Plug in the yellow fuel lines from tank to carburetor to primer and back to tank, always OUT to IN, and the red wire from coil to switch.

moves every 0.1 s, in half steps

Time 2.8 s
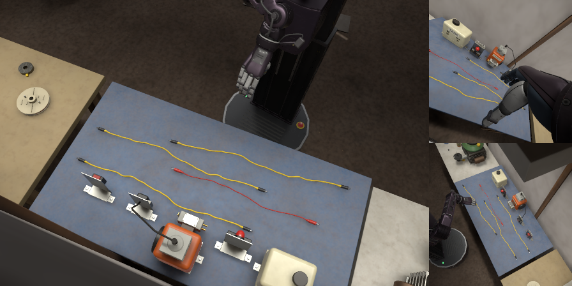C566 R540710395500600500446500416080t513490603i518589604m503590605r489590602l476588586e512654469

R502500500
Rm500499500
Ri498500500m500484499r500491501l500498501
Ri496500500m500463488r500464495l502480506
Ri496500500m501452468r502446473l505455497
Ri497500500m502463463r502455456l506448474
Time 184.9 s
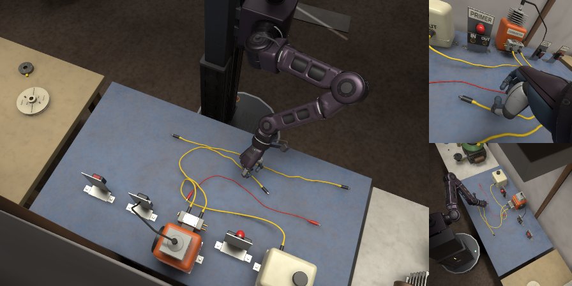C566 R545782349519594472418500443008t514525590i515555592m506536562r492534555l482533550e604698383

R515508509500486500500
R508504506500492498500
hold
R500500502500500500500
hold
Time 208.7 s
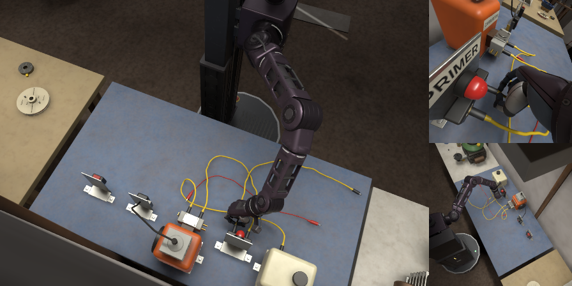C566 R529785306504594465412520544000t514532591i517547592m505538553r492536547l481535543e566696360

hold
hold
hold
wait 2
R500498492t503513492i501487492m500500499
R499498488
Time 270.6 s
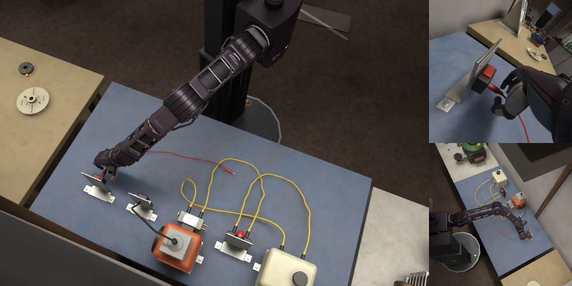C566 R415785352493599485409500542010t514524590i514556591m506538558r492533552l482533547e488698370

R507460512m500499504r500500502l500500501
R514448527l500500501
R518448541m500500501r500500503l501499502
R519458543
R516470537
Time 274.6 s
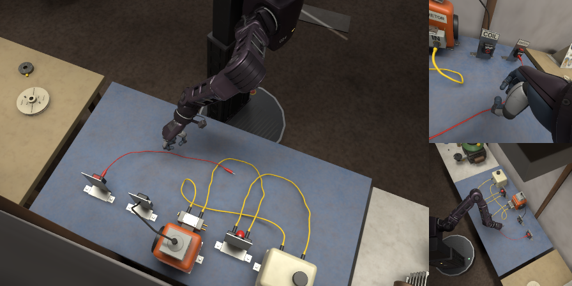C566 R478775370513596476413500451008t514524590i515554591m505537562r492534556l482533550e528679383

R569518486496464496500
R569518486496464496500e506510496
R567518486496464496500e502508496
R567518488498466496500e502510496
R565518488498466496500
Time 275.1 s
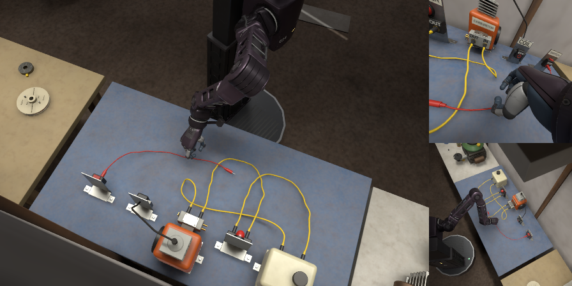C566 R497780366523595479433500426008t514524590i515554591m505537562r492534556l482533550e531682381

R563518486498466496500
R555514489498470496500
R546510491498476496500
R536508494498482498500
R526506496498488498500
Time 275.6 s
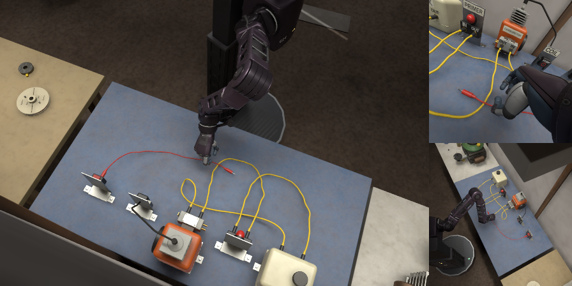C566 R510783364529594484452500412008t514524590i515554591m505537562r492534556l482533550e533685380

R514502499500494498500
R504500500500498500500
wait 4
R500500502
hold
hold
hold
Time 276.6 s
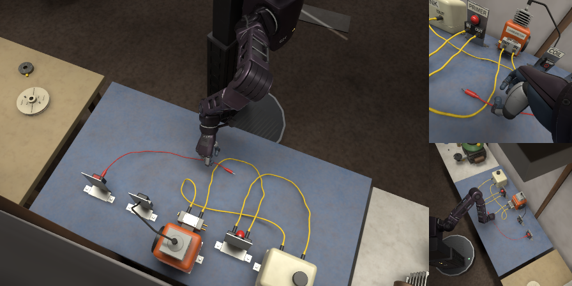C566 R510784363530594484453500412008t514524590i515554591m505537562r492534556l482533550e534685380

R512512497498500496500
R525526490495500490500e474520496
R535536484493500486500e469530492
R537542484491498484500e471538488
R531544488493498488500e469542490
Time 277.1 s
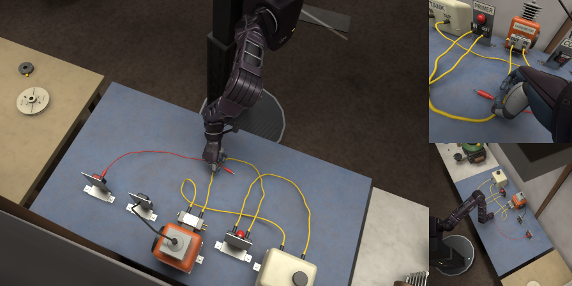C566 R518792360540590479454500411008t514524590i515554591m505537562r492534556l482533550e528691378

R520540493496500492500
R512532497
R506522500
hold
R500502502
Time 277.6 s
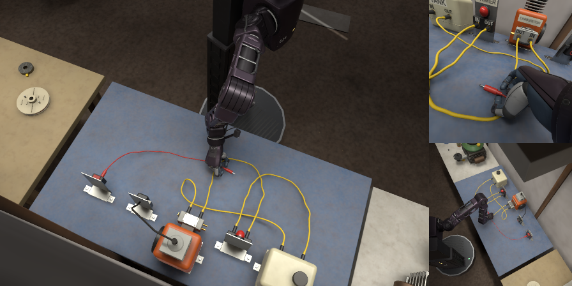C566 R520799358541588478454500411008t514524590i515554591m505537562r492534556l482533550e524698376

Rt500504500i500495500
hold
Rt500504500m500500501
Ri500495500
Rt500502500i500495500
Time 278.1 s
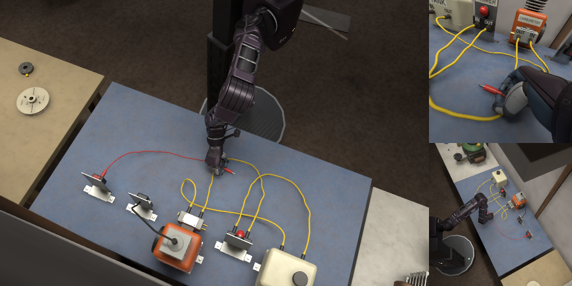C566 R520799359541588478454500411001t514528590i515548592m505537562r492534556l482533550e524698376

Ri501495500
Rt500503500i501495500
Rt500501499i500498499
Rt501504498i501495497m500500497r500500498l500500498
Rt501505498
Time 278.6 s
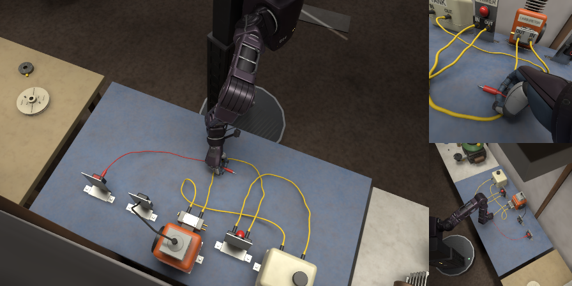C566 R520799359541588478454500411000t515529590i516545592m505537561r492534555l482533549e524698376

Rt500503499i500496498r500500497
Ri500497499m500500497l500500498
Rr500500498
Rl500501498
hold
R502496502r499501499
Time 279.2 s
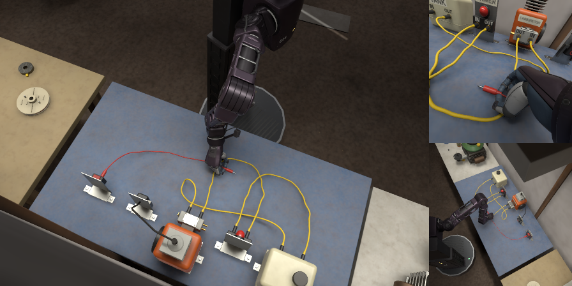C566 R520799359542588478454500411000t514529590i516545592m505537558r492534552l482533546e524698376

R502482502
R502462502
R502434500
R498414500500502500500e533422524
R486412499500510500500e530418530
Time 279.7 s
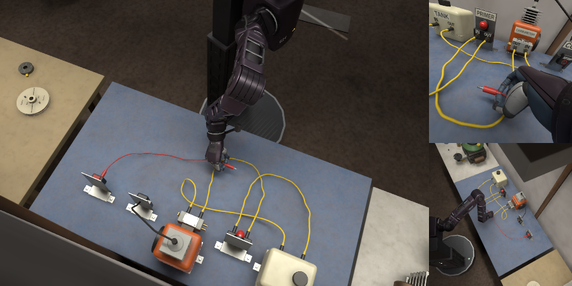C566 R520788358541588478454500411000t514529590i516545592m505537558r491534551l482534546e531686379

R472424496500520500500e526430531
R457450492500530502500e513456523
R451478491502536502500t501504499i501496498m500500499
R447492489502538502500t501503499r500501499
R447494489500536502500
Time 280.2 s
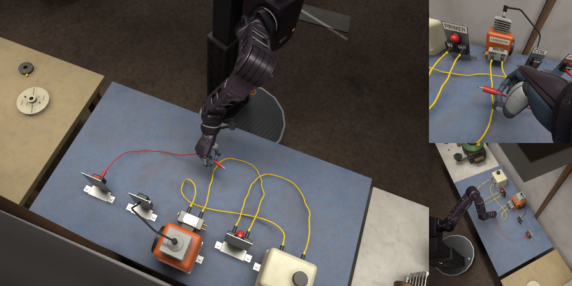C566 R508774356533589469431501427000t514529591i516545592m505537557r491534551l482534546e534676384

R447492489500538502500
R447492489502538502500
R447492489502536502500e502498500
R447492489502538502500
R449496491502538502500
